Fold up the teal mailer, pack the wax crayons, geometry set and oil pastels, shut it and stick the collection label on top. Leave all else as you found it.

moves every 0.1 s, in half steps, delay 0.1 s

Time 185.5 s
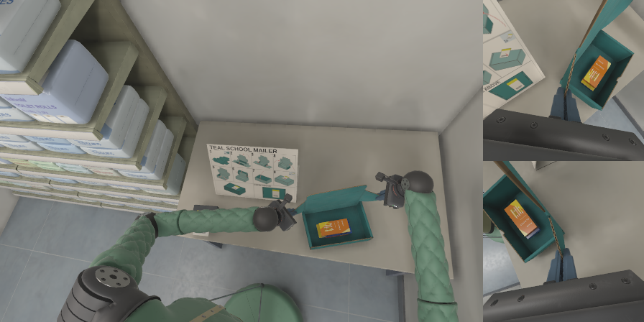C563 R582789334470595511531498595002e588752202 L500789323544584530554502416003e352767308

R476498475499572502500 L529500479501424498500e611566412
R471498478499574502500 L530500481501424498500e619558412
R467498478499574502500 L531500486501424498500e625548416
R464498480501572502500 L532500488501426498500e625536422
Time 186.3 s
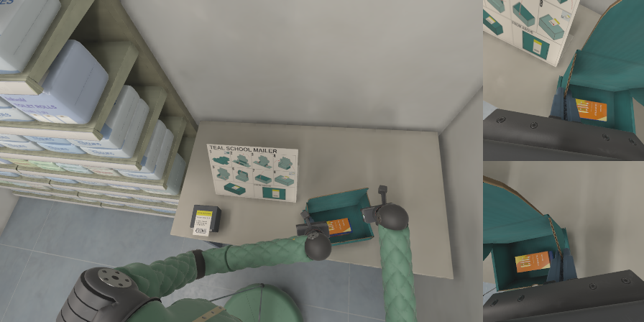C563 R572791322495591541599501512002e566772180 L515791315491578562599500514003e398787274

R500540456560502508500e460504356 L503544457561496506500e494516399
R498544462560500508500 L500548461560500508500e493512397
R500548471561498506500 L498552468559504510500e491506433
R502548478559494504500 L498552477559506512500e492502490
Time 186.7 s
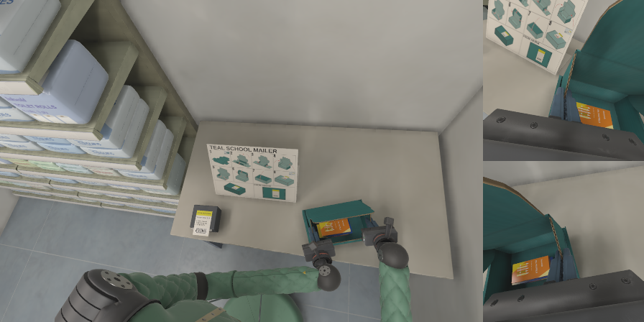C563 R572800314491565575600503509002e556774152 L516800307486545588598497517003e399790253

R506536487541496501500 L497538487541506509500e498500516
R504516495516498500500 L499518496
hold
hold
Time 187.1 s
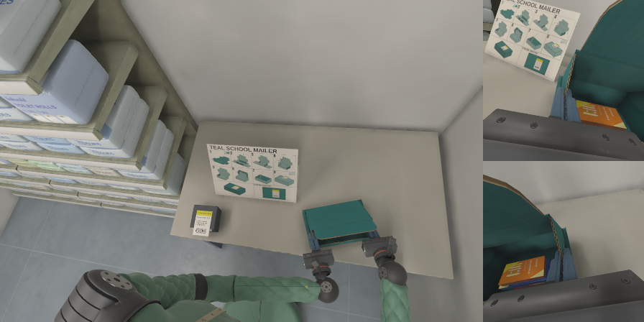C563 R573807312489545589599502512002e555771140 L516806304487523597599499514003e397791252

R497496497
hold
R496496499
R494494498500500500500
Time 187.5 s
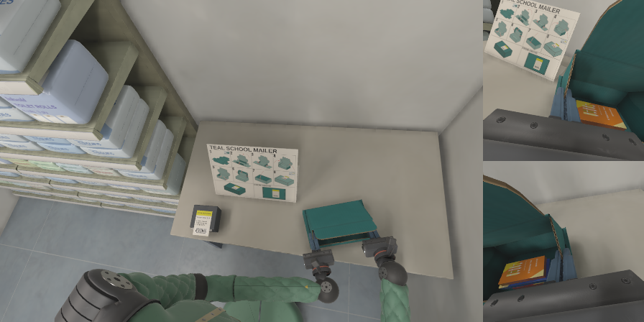C563 R573806311489545588599502512002e555771139 L516806304487523597599499514002e397791252

hold
hold
hold
hold
Re479512509
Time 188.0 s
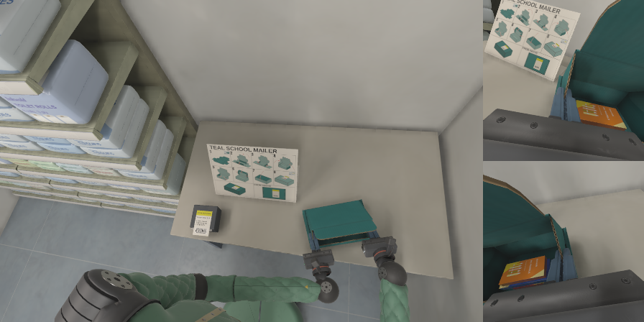C563 R573806311489545589599502511002e554771139 L516806304487523597599499514002e397791252

Re455526515
Re443532518
Re443530520
Re442528522 L498500499500500500500
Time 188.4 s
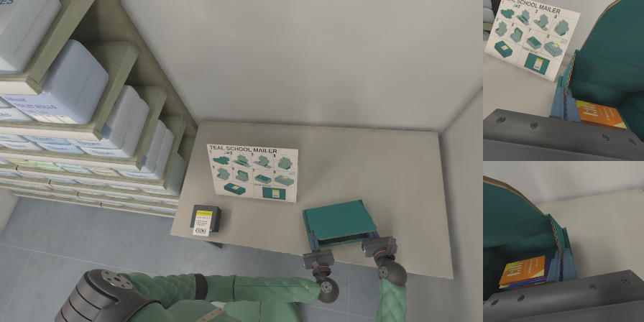C563 R572806311489546588599502512002e546776141 L516806304487523597599499514002e397791252

Re444526524
hold
Re487508511
hold
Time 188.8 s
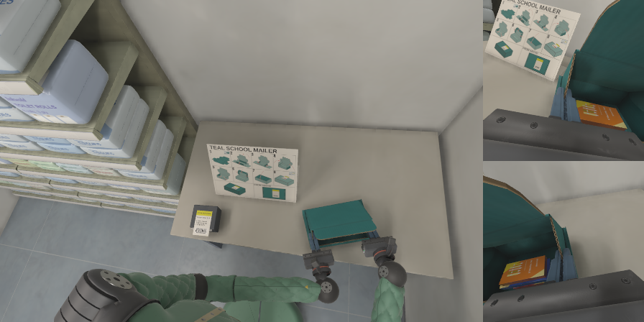C563 R572806311489546588599502512002e535781145 L516806304487522597599498514002e398791252

hold
hold
R496496499500500500540
R496496499500500500540
R496496499500500500540
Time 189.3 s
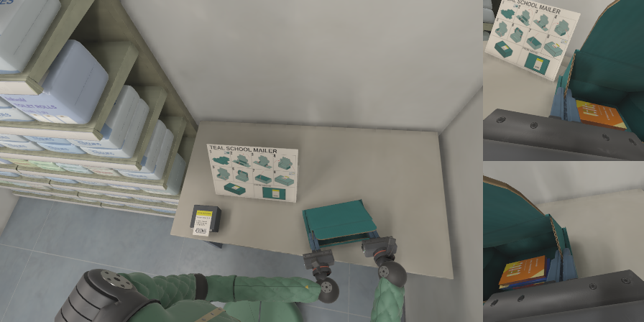C563 R572806311489546588599502512002e534781145 L516806304487522597599499514002e398791252

R496496499500500500540
R497496497500500500529
hold
hold
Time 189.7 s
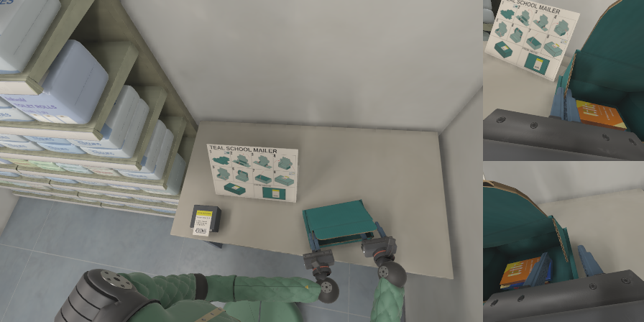C563 R572806311489546588599502511054e534781145 L516806304487522597599499514002e398791252

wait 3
R500488484
R506466441501498498500
R506442410496494491500
R500420415490482475500e557450422
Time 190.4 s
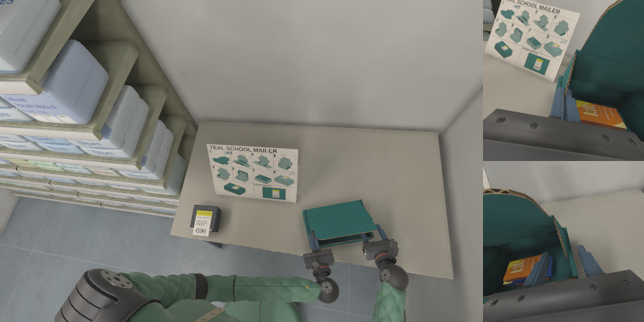C563 R573803306489546588599501512054e535779139 L516806304487522597599499514002e398791252

R494410440482470460500e587444449
R488410461478464451500e609440474
R485414473475460448500e621436490
R482420481475458448500e624434509
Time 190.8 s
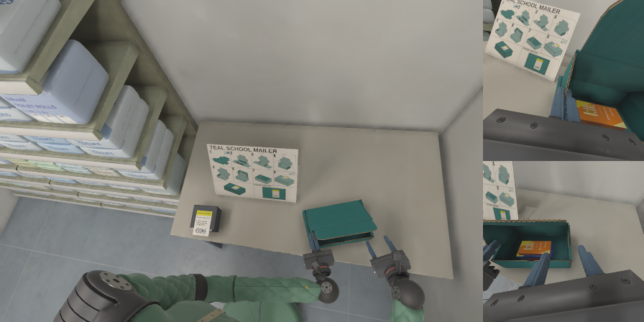C563 R573786292487558580593479530054e550768126 L516806304487522597599499514002e398790252

R477428492476456450500e623436529
R466446509475452454500e613448558
R455462527475450456500e587474590
R447482543475448462500e532518617
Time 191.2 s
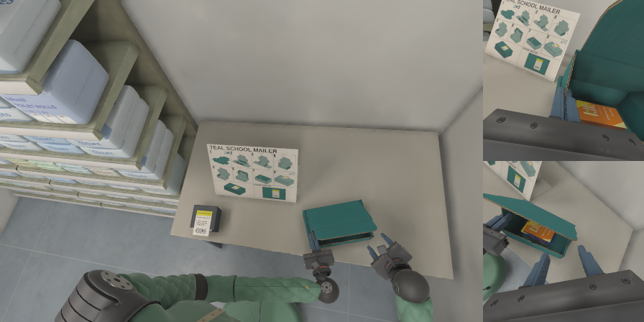C563 R568773290488576565566457562054e574756132 L516806304487522597599499514002e397791252

R437492555474446466500e517532635
R434496561474446468500e529514643
R438496562472444465500e541494646
R440498560472444465500
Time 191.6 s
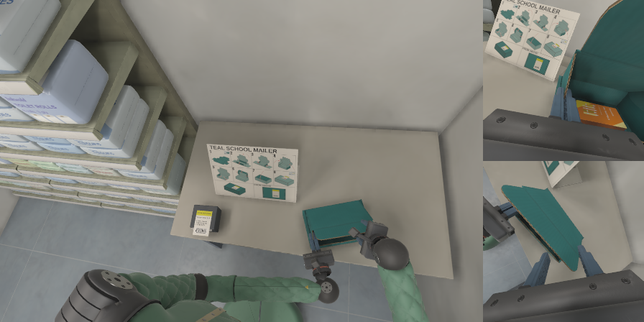C563 R556771301489589545525459588054e581759158 L516806304487522597599499514002e397791252

R446500547477452469500
R468516510488472484500
R491530473
R503540457504500501500
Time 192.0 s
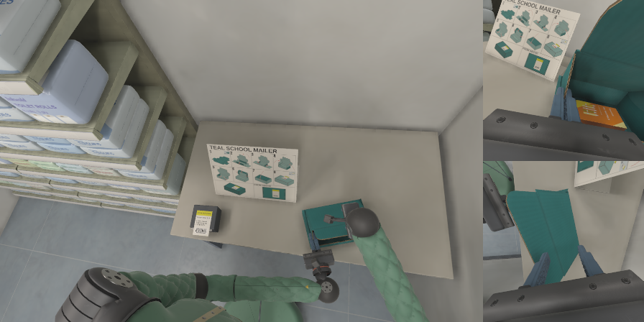C563 R547773310496596528488472595054e586756180 L516806304486522597599499514003e398790252

R503542466510502501500
R500552477514500502500
R498558493516500502500e479512447
R495556509 L497496503
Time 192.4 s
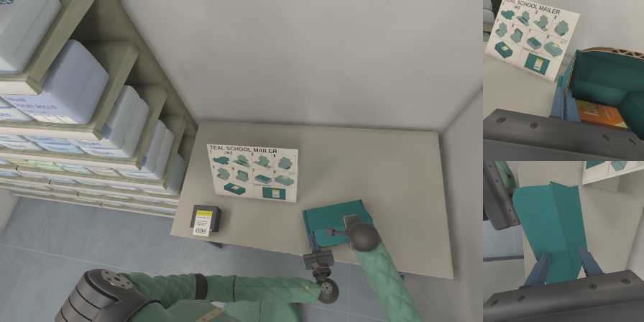C563 R547782303495594533487467593054e586756168 L516807304487521597599499514003e397790252

R494552523498500499500
R492546535480500497500
R493540540470500496500
R495522526478502498500
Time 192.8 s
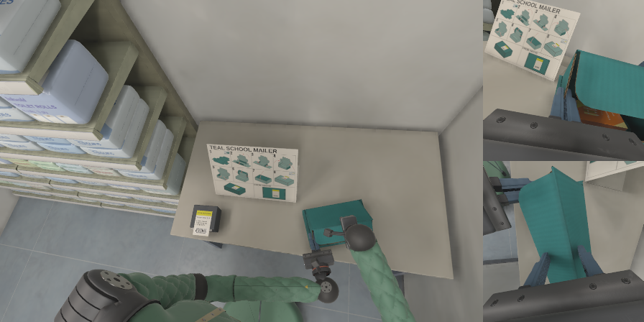C563 R547793307496595531487469594054e582760171 L516806304487522597599499514003e397790252

R497500503498502499500
R500478477522500502497
R502460461534500505500
R502450461524500502500e509486428
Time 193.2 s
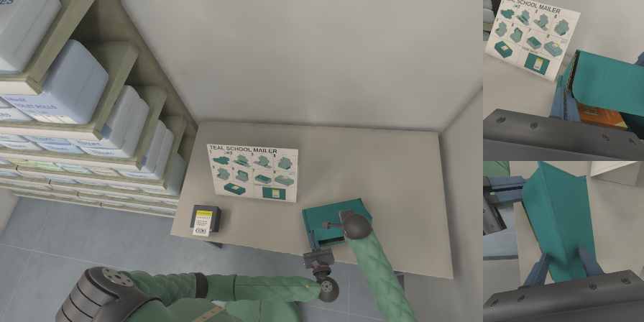C563 R547795309497597524487476596055e582760173 L516806305486522597599499514003e398790252

R499452473
R496472493
R498490501
hold
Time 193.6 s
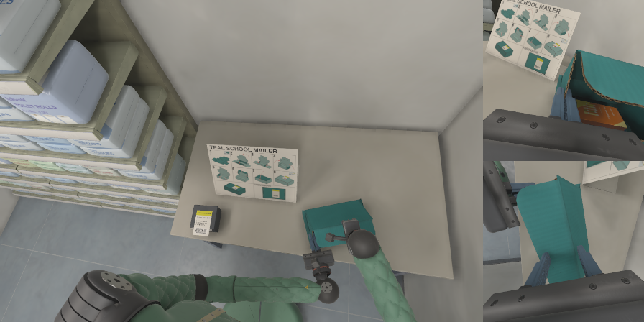C563 R547786302495593537487463592052e584757164 L516806304486523596599499514003e397791252

hold
hold
R499496498502500501503
R496496499500500500503
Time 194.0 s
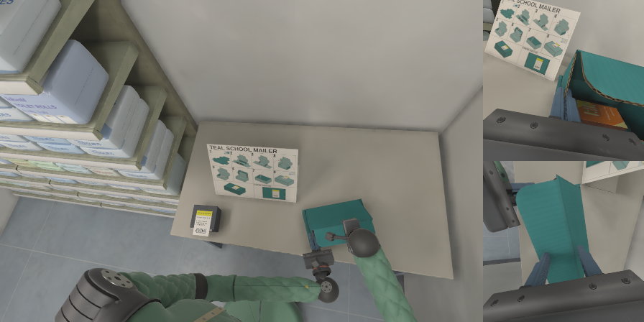C563 R547786303495593537488463592052e584757164 L516806304486523596599499514003e397791252

R496498499500500500503
hold
R498498499
hold
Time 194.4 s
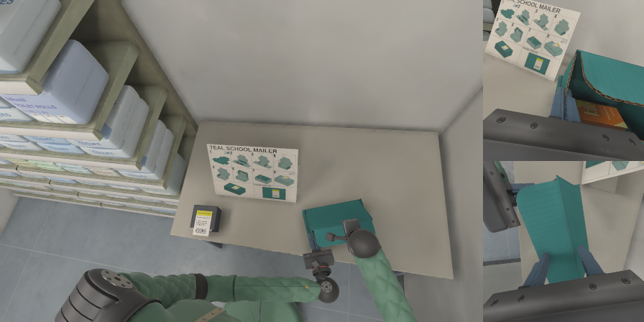C563 R547786303495593537488462592055e584757164 L516806304486523596599499514003e397791252

hold
hold
R499498502
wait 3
L498498499502500499540
L498498499502500499540
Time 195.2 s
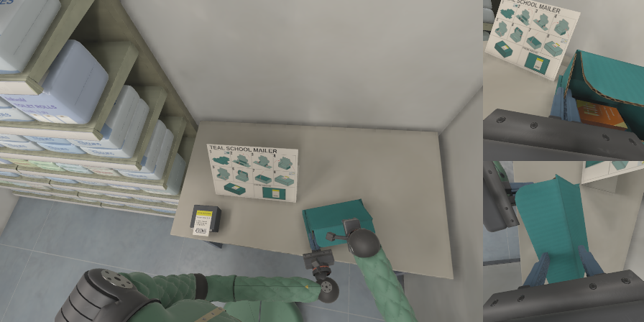C563 R548786303495593537488462592055e584757164 L516806304486523596599499514003e397791252

L498496499501500498540
L498496499500500500540
L496498499500500500528
hold
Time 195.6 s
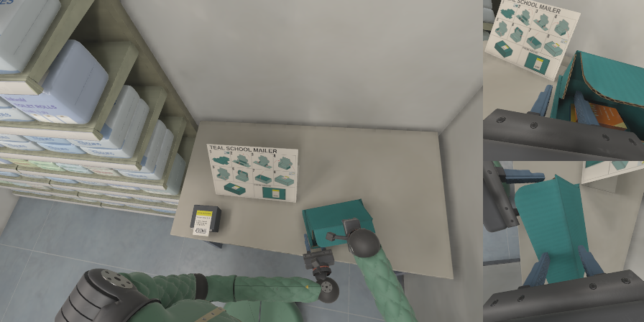C563 R548786303495593537488462592055e584757164 L516806304486522596599499514050e398791252

hold
L499496498
L498492485498502499500
L492480444494506500500e492504444
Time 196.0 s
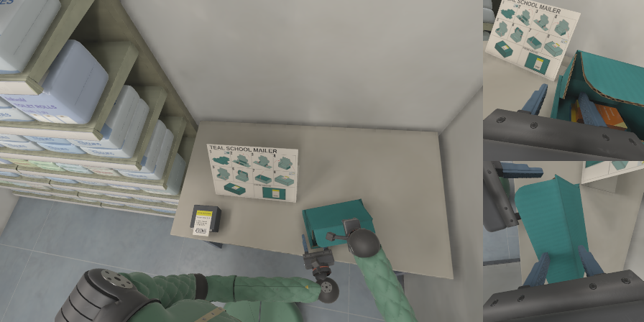C563 R548786303495593537488462592055e584757164 L516806304486522597599499514060e397791252

L476468421484512504500e464504418
R497496497 L440462448467526508500
L411462499455538513500
L412470532452546516500e376488545
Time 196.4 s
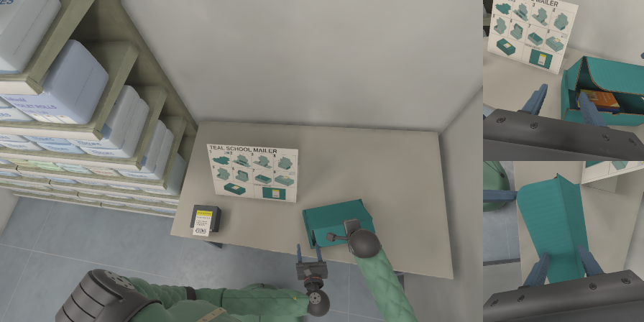C563 R548786302495593538488462592055e584757164 L508800293498539592600504500060e387791240

L436480551453548520500e403484575
L468492572456552523500e442482600
L495500586460554526500e471480621
L508506591462554527500e492476635
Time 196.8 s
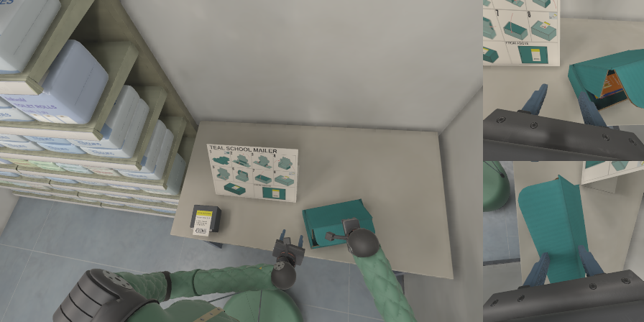C563 R547785303495593537488462592055e584757164 L497797303518566573593512466060e365788254

L511506596463556527500e502470644
L515508595464556525500e515464643
L528508595466556526500e536460642
L555512588471554523500
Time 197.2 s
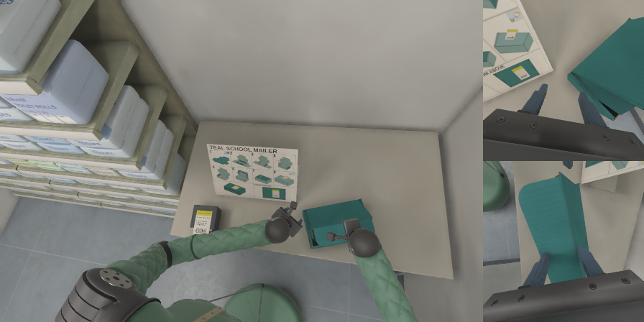C563 R548786303495593537488462592055e585757163 L500799322527586544569514429060e364782282

L583518577478550519500
L601522563486546515500
L607526554489544511500
L603532547492540508500
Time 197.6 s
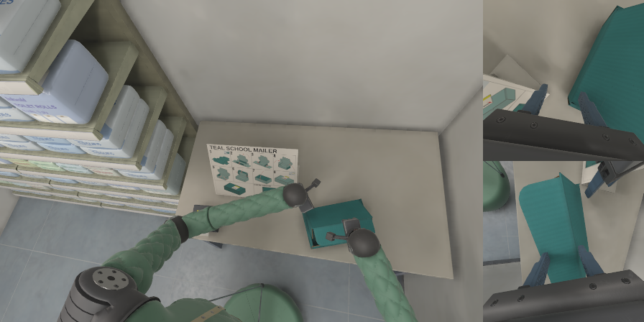C563 R548786303495593537488462592055e585757163 L519804340525595517532508406060e380774305

R496504499 L586544536494532507500
R495524505 L548566513497518503500
R494540509498500499500 L515570492
R494546515494500498500 L498546485500500500500
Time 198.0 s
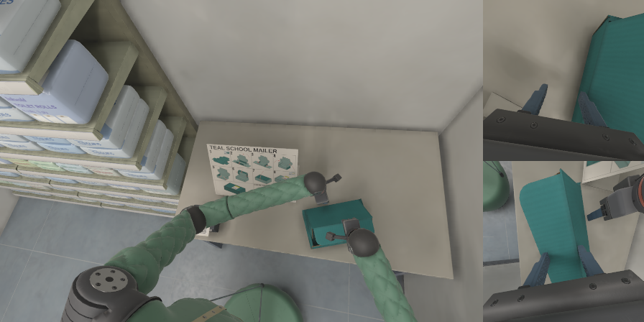C563 R548789304495593537488463592055e584757163 L534816346523597508513505401060e398770314

R493542519492500498500 L499512489
R495540519496500499497
R496540514506500502500 L500504494
R500540500524500504500 L500504494
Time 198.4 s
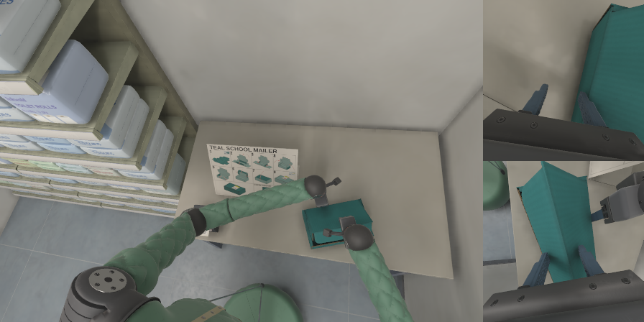C563 R547798307496594534487466593055e582760167 L534819345523597508513505401059e398771312

R501540488536502506500e474508420
R500540485542502505500e467508414
R499536489538500504500e470506429
R498520493522500502500
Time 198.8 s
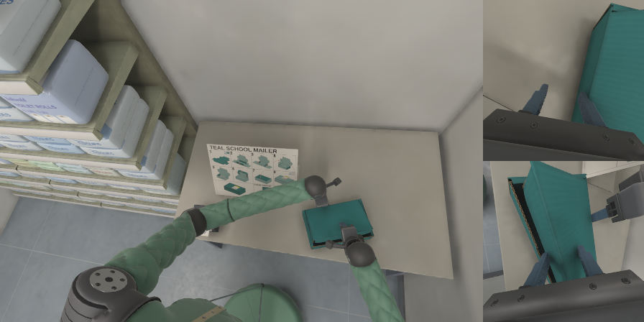C563 R547807305492583555489444582053e577761153 L534819345523597508513505401059e398771312

hold
hold
R498500499480500497500
R497502495460500495500
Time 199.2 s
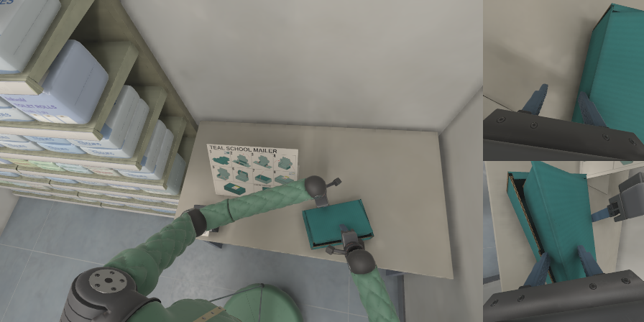C563 R547809304492580559489440580054e575761148 L534819345523597508513505401059e398771312

R498502493448500494500
R498504491444500493500
R498506493446500493500
R498508493450500495500 L496492499
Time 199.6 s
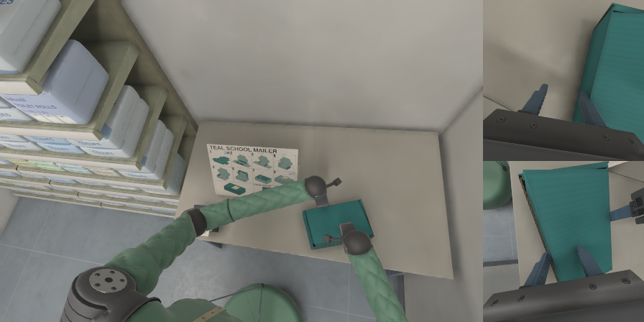C563 R548810303496596527487473595053e579761163 L534819345523597508513505401060e399771312

R498510493458500495500e493510585 L495452505
R497510495466500495500 L492408508
R497512497476500496500 L469396500504502499500
R499514498484500498500 L442410484509506498500
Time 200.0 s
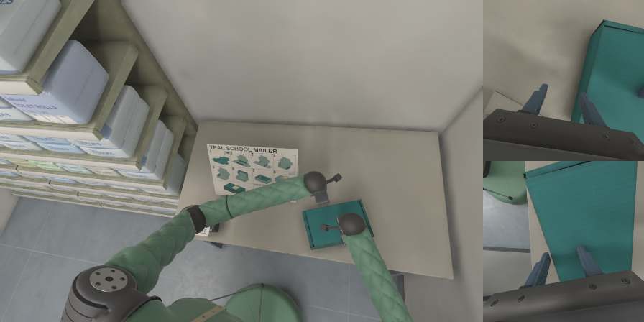C563 R548812302500600500487500599052e579763179 L533807346523597509513506401060e398770314

R497510497 L417438469513508497500
R498494499500500500500 L404458457515510498500
R499454510512500501500 L397468451515510498500
R505416526522500504500 L403472453513510497500
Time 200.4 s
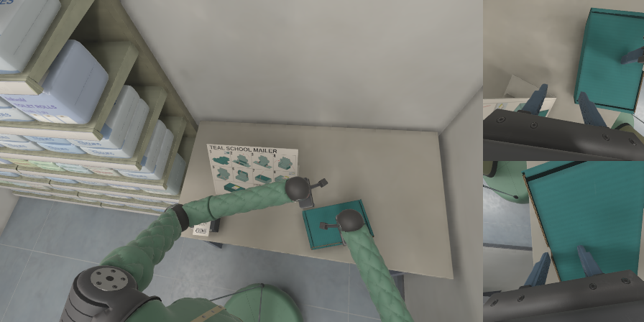C563 R548813302500600497487503599053e579763182 L516794339526595517507515401060e382768316

R512418561517500507500 L438482470509506498500
R520446593506500510500 L476494489
R525464615499500510500e486498612
R528468618499500510500e483494616
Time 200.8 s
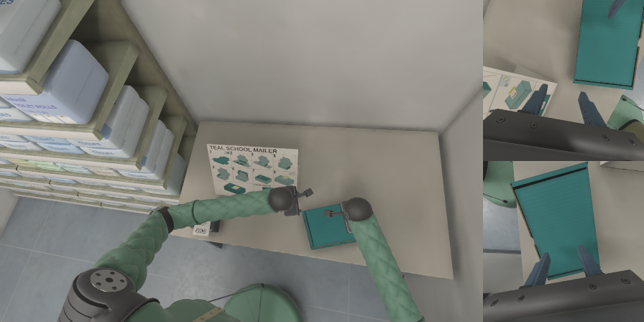C563 R551798317495600506487493599053e581761189 L505791334527594521504521402060e368767315

R523468612500502508500
R523464612500502508500
R520464607500500506500
R522464603500500506500
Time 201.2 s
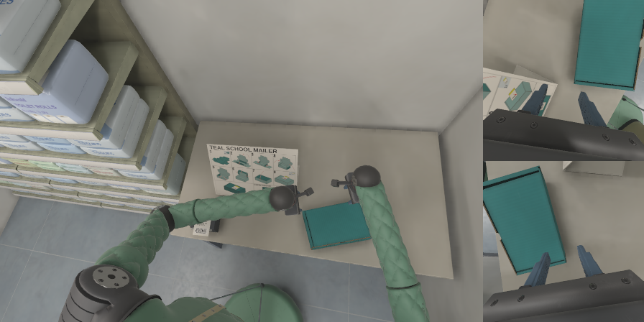C563 R556792342488599505488494599053e578758212 L506792334527594521504520402060e368767315

R513478566499500504500
R504492522
hold
hold
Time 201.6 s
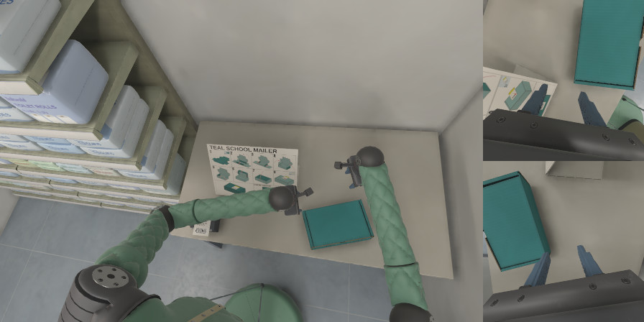C563 R559789353485599504488495599053e577754226 L506792334527594520504520402060e368767314

hold
hold
hold
R501500498
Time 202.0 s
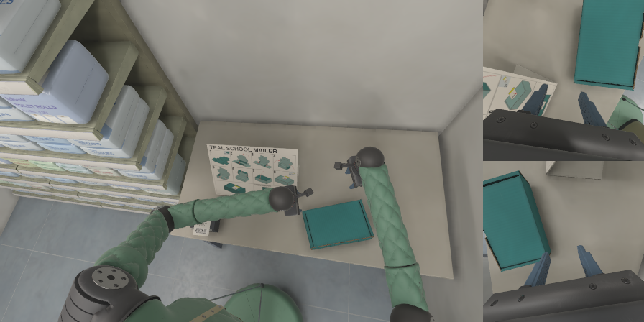C563 R559789353486599504488494599053e577754226 L506792334527594521504520402060e368767314

R501498496
hold
hold
hold
B496498500
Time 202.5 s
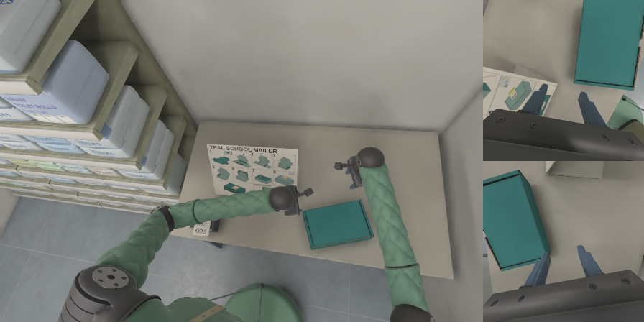C563 R559789353486599504488494599053e577754226 L506792334527594521504520402060e368767314

B485494501
B470488502
R497490489502500501500 B459484503
B453481503
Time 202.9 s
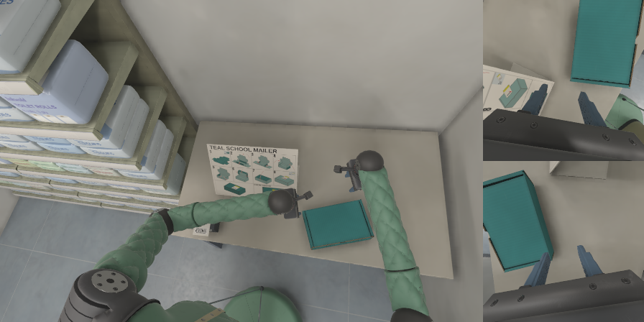C563 R558790348486599503488495599053e576754219 L504792329527594520504520402060e366767308

B454482501
R501502502 B462485501
B475490501
hold
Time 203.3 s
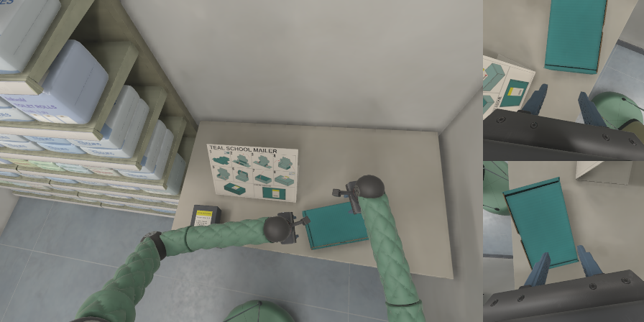C563 R553788326485599505487493599053e573754200 L500790306527594522505521402060e362767288

hold
hold
hold
hold
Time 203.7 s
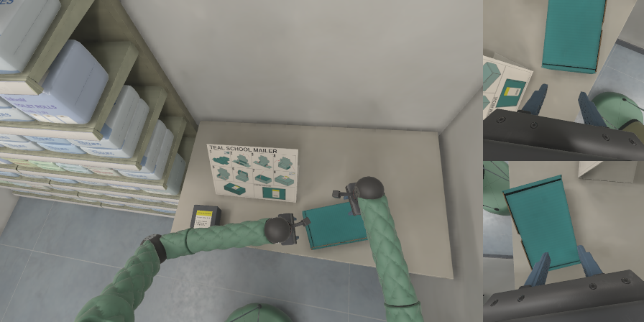C563 R554791327485599504487494599053e572754199 L500793308527594520505520402060e363767285

hold
hold
hold
hold
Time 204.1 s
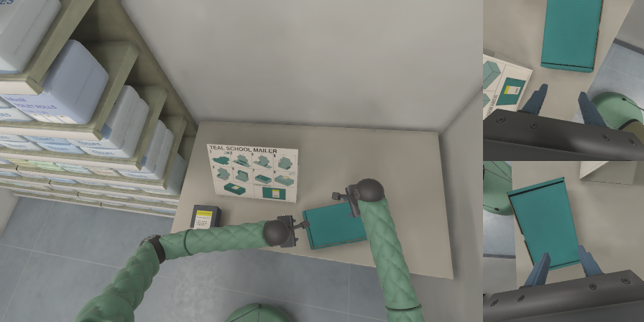C563 R553788325485599505487493599053e572754198 L500791305527594521505521402060e362767285

hold
L445498497511508497468
L391498491522514496500
L361498487528516495500
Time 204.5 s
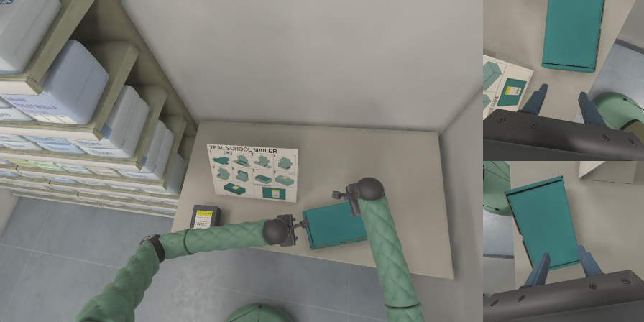C563 R554790326485599504487494599053e572754199 L497792307528593523503523403060e357766285

L362498489528518495500
L365500492528518495500
L373502494526518495500
L371502494526518495500
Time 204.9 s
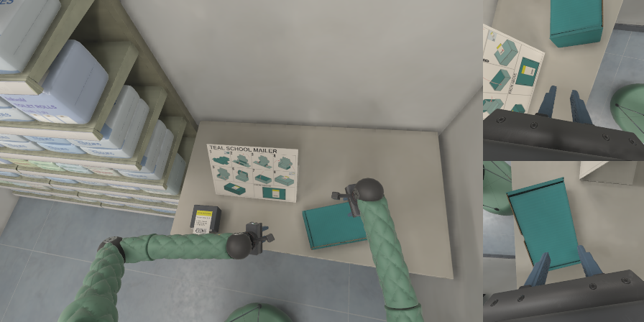C563 R553789325485599504487494599053e572754198 L468792304535586537492542410028e323753282

L374500492526516495500
L372498490528516495500
L369498487528518495500
L373498486526518495500
